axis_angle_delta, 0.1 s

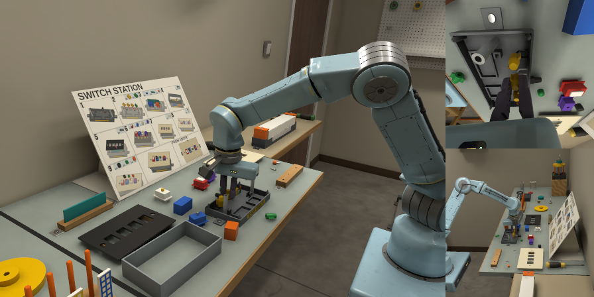R 512 248 41, 0 0 -100, 98 20 0, 13. Camera 125 903 437, 49 -80 -34, -84 -54 5

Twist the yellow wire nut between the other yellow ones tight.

position: 0.1 -0.5 -0.1; rotation: 0.00 0.00 -1.00 28.4; gripper: 1.1
